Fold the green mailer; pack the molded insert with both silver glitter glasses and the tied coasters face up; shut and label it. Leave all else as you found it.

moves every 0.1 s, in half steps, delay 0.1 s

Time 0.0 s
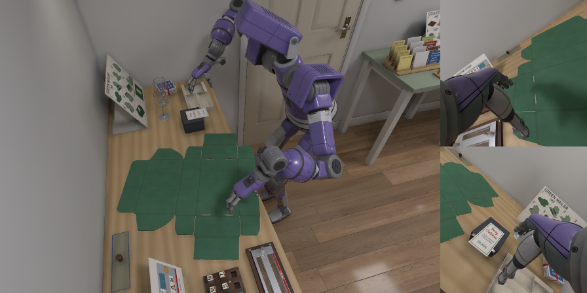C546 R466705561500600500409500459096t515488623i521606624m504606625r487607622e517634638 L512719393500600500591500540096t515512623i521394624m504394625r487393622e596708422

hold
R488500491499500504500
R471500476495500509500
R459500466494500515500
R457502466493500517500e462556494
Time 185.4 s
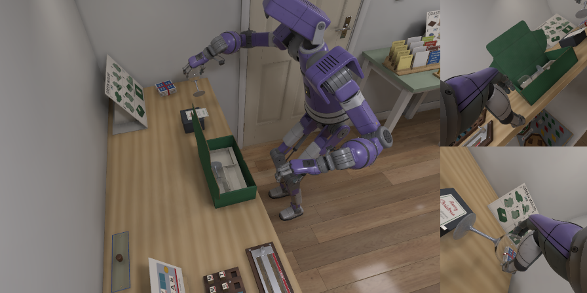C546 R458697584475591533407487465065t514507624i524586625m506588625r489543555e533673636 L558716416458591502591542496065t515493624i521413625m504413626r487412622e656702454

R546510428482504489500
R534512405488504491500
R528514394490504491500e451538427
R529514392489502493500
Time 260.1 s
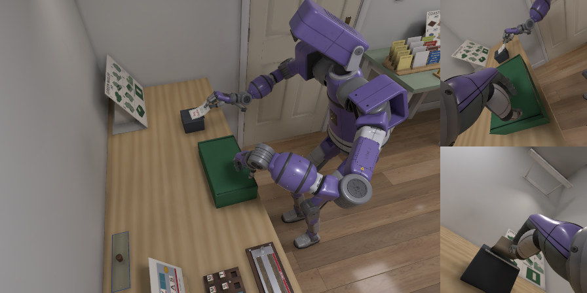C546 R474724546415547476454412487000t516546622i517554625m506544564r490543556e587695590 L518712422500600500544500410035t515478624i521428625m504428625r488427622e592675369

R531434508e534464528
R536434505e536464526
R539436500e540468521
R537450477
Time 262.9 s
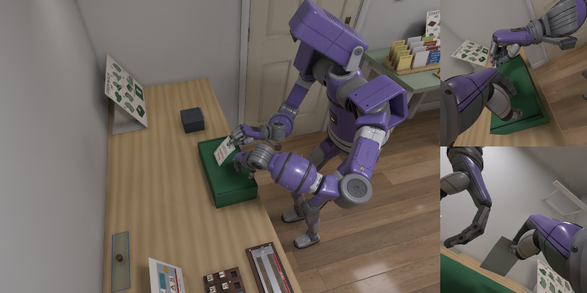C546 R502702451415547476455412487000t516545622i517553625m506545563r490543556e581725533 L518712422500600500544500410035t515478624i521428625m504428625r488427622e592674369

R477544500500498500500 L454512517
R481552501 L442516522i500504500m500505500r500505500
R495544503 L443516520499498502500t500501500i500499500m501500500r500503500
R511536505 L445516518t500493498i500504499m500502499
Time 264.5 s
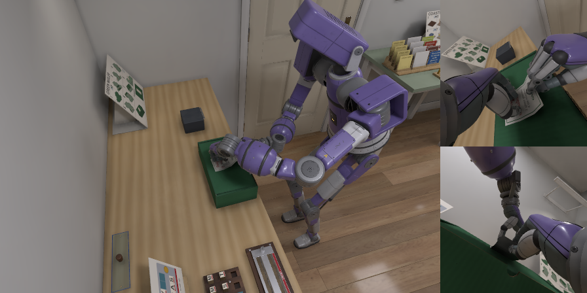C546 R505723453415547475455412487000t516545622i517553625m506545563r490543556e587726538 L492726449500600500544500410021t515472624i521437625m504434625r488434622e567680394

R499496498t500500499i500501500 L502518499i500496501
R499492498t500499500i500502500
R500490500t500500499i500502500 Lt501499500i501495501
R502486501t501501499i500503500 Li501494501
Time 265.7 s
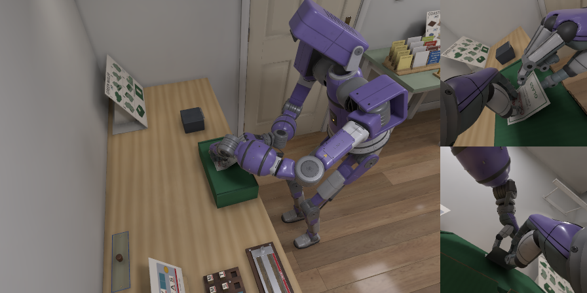C546 R507717453415547475455412487018t515522624i515566625m507543570r490540564e587726539 L492726449499600500544500410022t515471625i521433626m504435625r488434622e567680394

R519482505t500507499m500501502 Lt498500500
Rt500508498 Lt496501500i501500500
R508494502t500509498 Lt495501500
Rt500510498 Lt494502500
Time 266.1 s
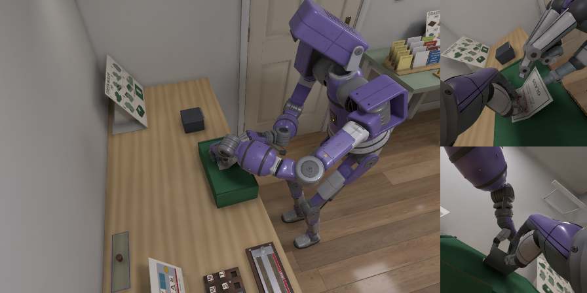C546 R510714454415547475455412487019t515521625i515567625m507543573r490540566e588726539 L493726450500600500544500410022t519471625i521434625m504435625r488434622e567680394

Rt499510498 Lt494502500
Rt499510498 Lt494502500i499500500
Lt494502500
R504496501t499508499
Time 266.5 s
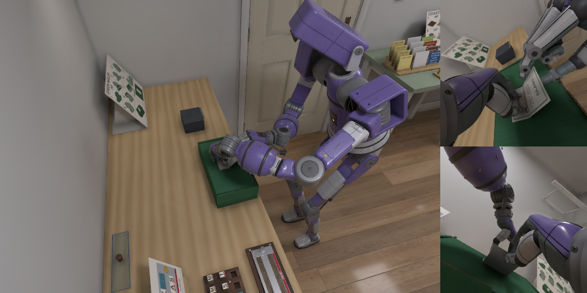C546 R510714454415547475455412487014t515526624i515567625m507543574r490540566e588726539 L492726450500600500545500410021t516471624i521434625m504435625r488434622e567680394

R504492501
R504490501 Lm500499501
Lt495503500
hold
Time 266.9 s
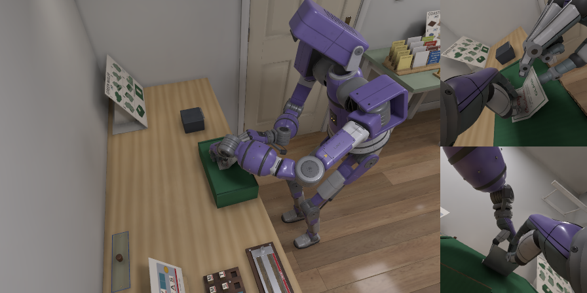C546 R510713454415547475455412487013t515527625i515567625m507543574r490540566e589726539 L493726450500600500545500410021t516471624i521434625m504435625r488434622e567680394

Rt500507498 Lt495503500
hold
R502498501
R502496501 Lm500498501
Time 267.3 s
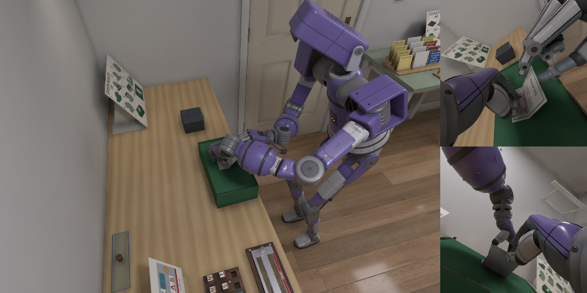C546 R510712454415547475455412487011t515529624i515567625m507543574r490540566e589726539 L492726450499600500544501410022t514472624i521435625m504435625r488434622e567681394

R504492501t500503499 Lt497502500
R504494501t500496501 Lt498502500i501500500
Rt500494501
Lt499502501
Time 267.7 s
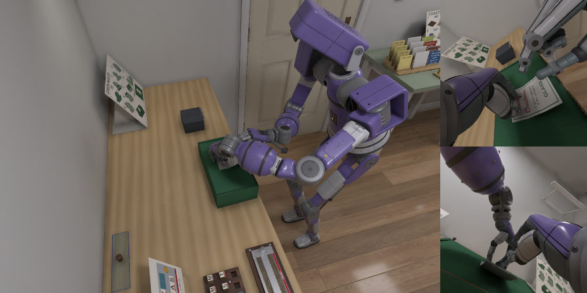C546 R511711455415547475455412487008t515532623i515567625m507543574r490540566e589726540 L492726450499600500545501410022t513472624i521435625m504435625r488434622e567681394

R498500499
Lt500502501i500500501m500497502
R501500502
R516498509 Lt501503501i499500500
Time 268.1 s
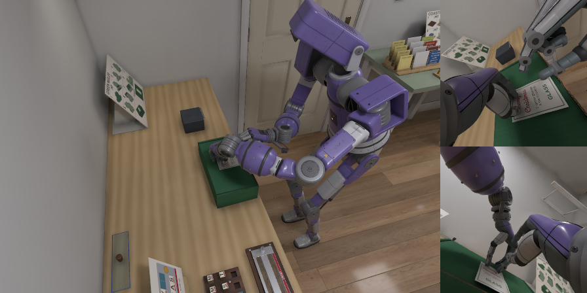C546 R511711455415547475455412487013t515527624i515567625m507543574r490540566e589726540 L492726450499600500545500410022t513471624i522435625m504435625r488434622e567680394

R528496518
R527494530
R516492548t500495500i500505500 L501510496t501503501
R502488571t500489500i500510500e504482571 L501502496t502503501
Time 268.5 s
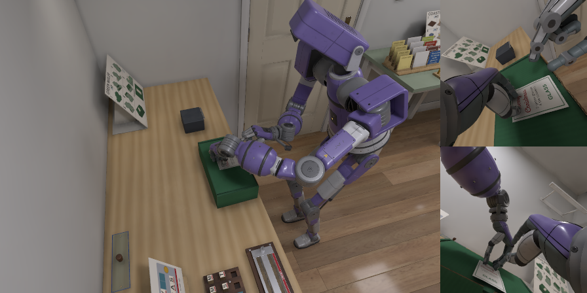C546 R516710458415547475455412487013t515527624i515567625m507543574r490540566e593725544 L492726450499600500544501410022t513471624i521435625m504435625r488434622e567680394

R491484589e497470590 L502492499
R485482602e497458603 L504484499500500500500
R484482607e500446608 L508480502t500502499i500497500m500497499r500498500
R484484605e501436606 L512482501t500505499i500493500m500495499r500494500
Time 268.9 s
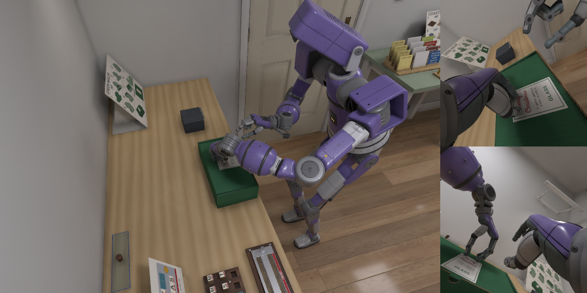C546 R515707476416547475455412487028t515517624i515576625m507543574r490540566e593719562 L493725449499600500544500410025t515474625i521435625m504433627r488434622e567680393

R486484591e500434591 L512484501t500504499m500496499
R492490552 L508492500
hold
L501502498501500498500
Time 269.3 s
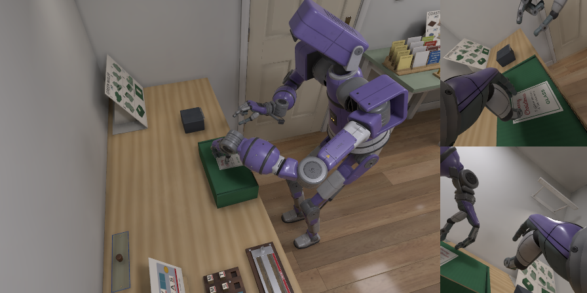C546 R513703494416547474455412487029t515517624i515576625m507543574r490540566e593707580 L495722450499600500544500410035t515478624i521428625m504428626r488428622e568679391

hold
hold
L534516511
L563532521
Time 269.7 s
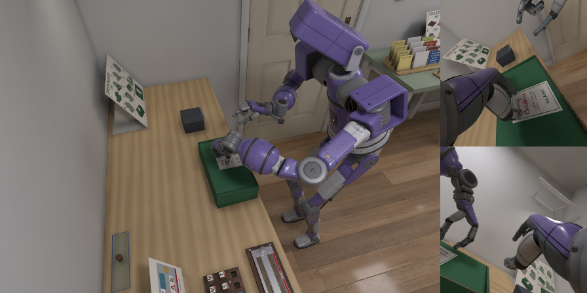C546 R513703494415547475455412487029t515517624i515576625m507543574r490540566e593707579 L495722450500600500544500410035t515478624i521428625m504428626r488428622e568679391

R500500500 L552532516
L521522508
hold
L500508500
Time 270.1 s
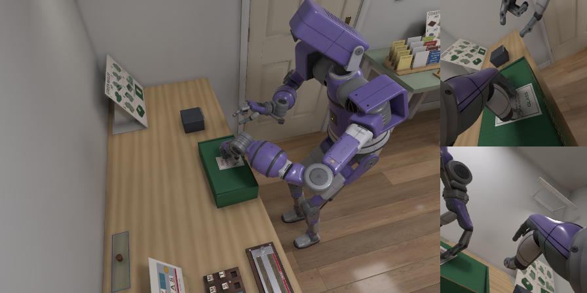C546 R513703494415547475455412487029t515517624i515576625m507543574r490540566e593707579 L504727452500600500545500410035t515478624i521428625m504428625r488428622e573683388

hold
hold
L518508503i501499500
L547508510m500498501
L531506506
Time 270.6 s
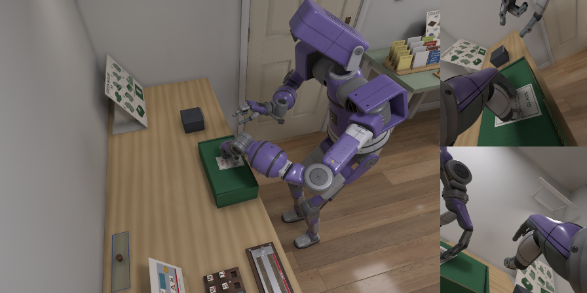C546 R513704494415547475455412487029t515517624i515576625m507543574r490540566e593707579 L505727453499600500545501410035t515478624i521428625m504429625r488428622e574683387

L475506493m500498501
L422506481
L401506476i499500500
L442508484t499495500i499505500m500504500r500506500
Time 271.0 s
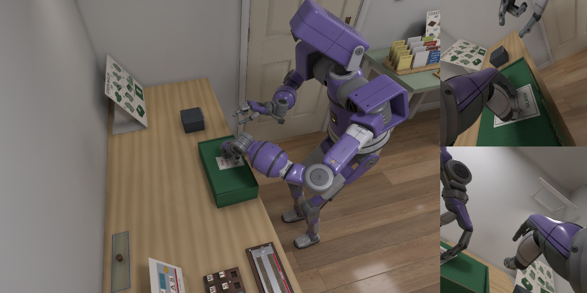C546 R513703494415547475455412487029t515517624i515576625m507543574r490540566e593707579 L502727452499600501544501410035t516478624i522428625m504429625r488428622e572683389

L520508503t498489500i499510500m500511500r500511500
L575508514i500511500m500512500r500512500
L598508520t500495500i500505500m500501500r500504500
L580506517t502488497i500507498m500503499r500503500
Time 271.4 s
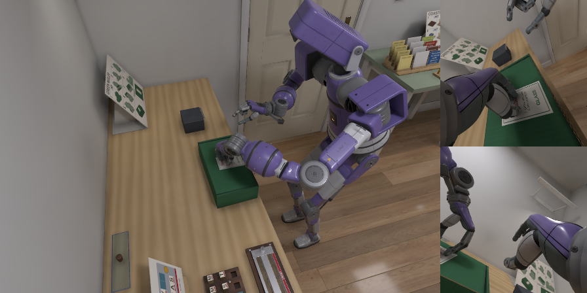C546 R513704494415547475455412487029t515517624i515576625m507543574r490540566e593707579 L502727452499600500544500410017t514469624i521437625m504438625r488438622e572683389

L541504511t503475490i499514495m500507497r500502500
L512504503t504468484i499518492m500511496
Lt503478488i500513494
L500500500500500500500t503485493i500512495m500504499
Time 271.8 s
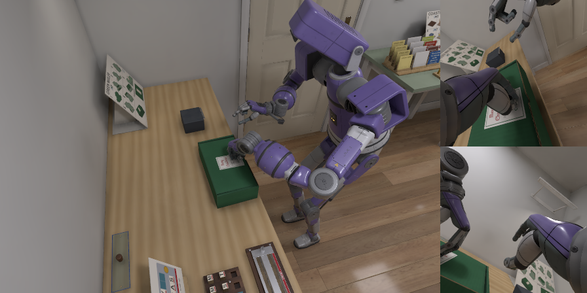C546 R513703494415547475455412487029t515517624i515576625m507543574r490540566e593707580 L512728454500600500545500410000t515453619i520445623m504445622r488441622e577685385

Li500513495
Lt503485493i499514495m501504499
Lt503484492i498515494m501504499
hold
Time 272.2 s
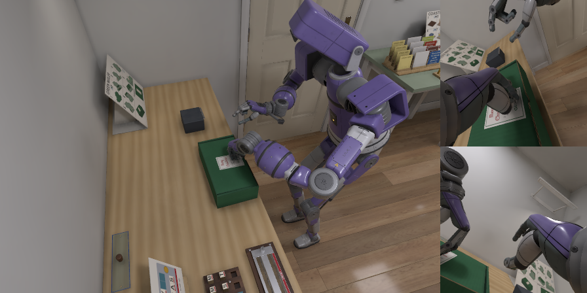C546 R513703494415547475455412487029t515517624i515576625m507543574r490540566e593707579 L512727454499600500545500410000t515451619i522445624m504447622r488441622e577685385

L498500499t499515505i500495502m499494503r500499500
L471504492t500521505i502490502m499489502r500494500
R498502499 L434506482t500526504i502484502m499487501r500488500
R494504498 L409508476t500518501i501482501m500484501r500488500
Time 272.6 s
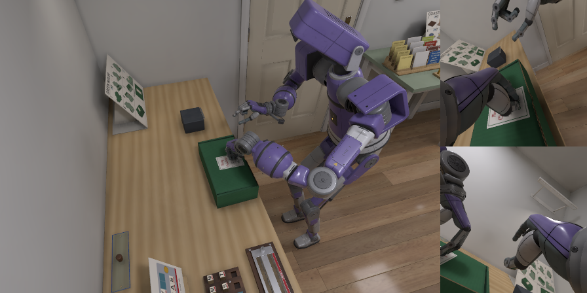C546 R513703494415547475455412487029t515517624i515576625m507543574r490540566e593707579 L508727453499600500544501410010t515465623i521441625m504440624r488438622e576685386

R492504498 L405510477499500498500t500504501i500490501m500493501r500498500
R492504498 L458510489t499494501i499502501m500503501r500506500
R494504500 L534510505t499494500i499510500m500510501r500512500
R494502498 L585510516t500492500i500509500r500505500
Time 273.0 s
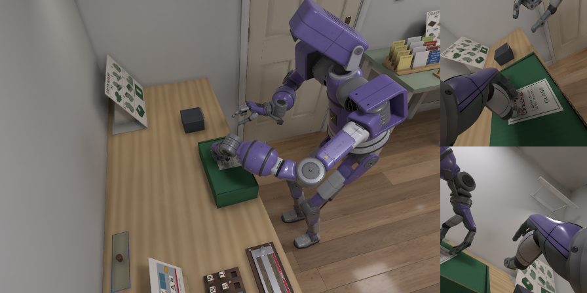C546 R512704494415547475455412487029t515517624i515576625m507543574r490540566e593708579 L495727451500600501544500410029t515475625i521431626m504432625r488433622e568682394

R497502497 L603510519t501495500i500507500r500505500
L574508516i500503500
L533506507t501500500
R498500501 Lt502487496i500508497m500504498
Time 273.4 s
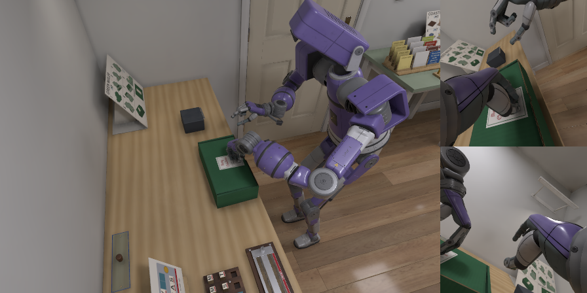C546 R511705493415547475455412487029t515517624i515576625m507543574r490540566e592708578 L511727454499600500545500410010t515467624i521442626m504441625r488441622e577686385

Lt503478491i499513495m500507497
L500500500500500500500t502481493i499510496m500506498
L500486500t501492496i500504498m500501499r500499500
L502470499t501503501i500497500m500494501r500496500
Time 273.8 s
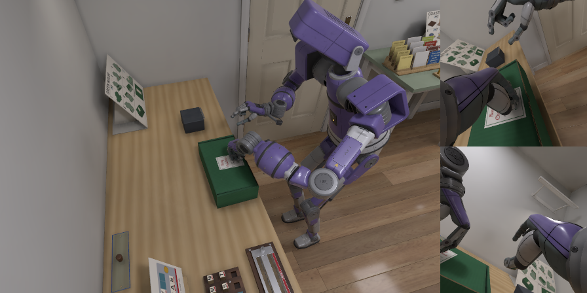C546 R511705494415547475455412487029t515517624i515576625m507543574r490540566e592708579 L512727454500600500544500410000t515456621i521447624m504447623r488441622e577686385

L507464488t500513503i500491501m500490502r500494500
L512462470t500511504i500494502m500494503r500499500
L520466447t499513503i500491502m500492502r500496500
L528468427t500513501i500489500m500489500r500491500
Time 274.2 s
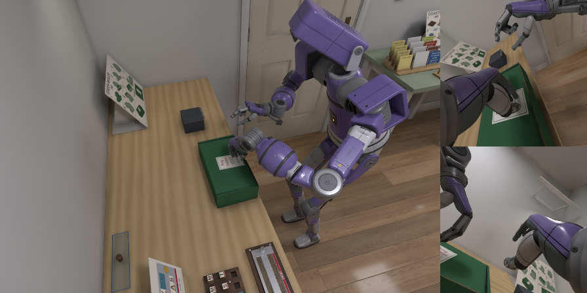C546 R511705494415547475455412487029t515517624i515576625m507543574r490540566e592708579 L514719450500600500544500410012t515466624i521439625m504439625r488437622e578683382

L535472414t500516500i500485500m500486500r500490500
L537472407501500498500m500489500r500489500
L538472405
L538472405
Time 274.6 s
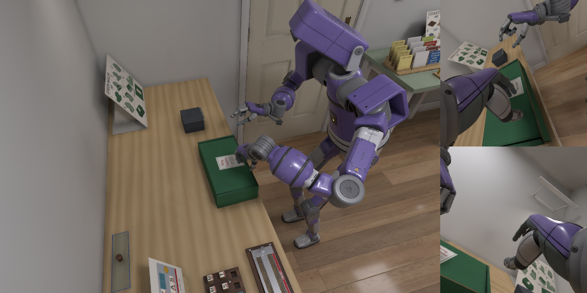C546 R511705493415547475455412487029t515517624i515576625m507543574r490540566e592708579 L521713432500600500545500411043t515482624i521424625m504424625r488425622e589679372

L538472405
L537474407e559464466
L526480433
L512492472
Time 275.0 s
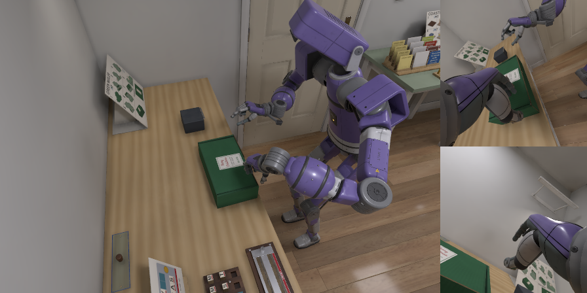C546 R511705493415547475455412487029t515517624i515576625m507543574r490540566e592708579 L529708412500600500545500411045t515483624i521423625m504423625r488423622e603672363

L501500496
hold
hold
hold
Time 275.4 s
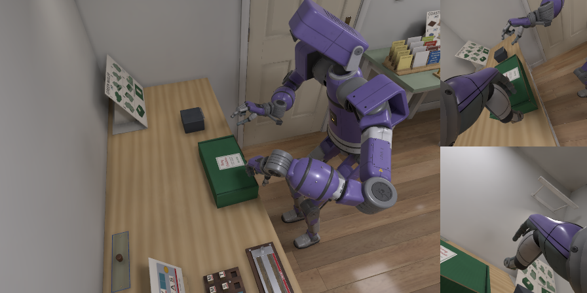C546 R511705494415547475455412487029t515517624i515576625m507543574r490540566e592708579 L529707410500600500544500410045t515483624i521423625m504423625r488423622e605671362

hold
hold
hold
hold
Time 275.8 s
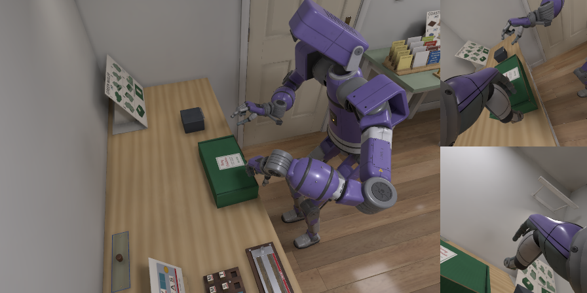C546 R511705494415547475455412487029t515517624i515576625m507543574r490540566e592708578 L529707410500600500544500410045t515483624i521423625m504423625r488423622e605671362

hold
hold
hold
hold
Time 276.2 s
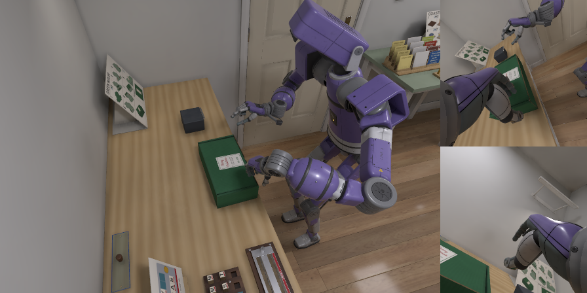C546 R511705493415547475455412487029t515517624i515576625m507543574r490540566e592708578 L529707410500600500545500410045t515483624i521423625m504423625r488423622e605671362

done
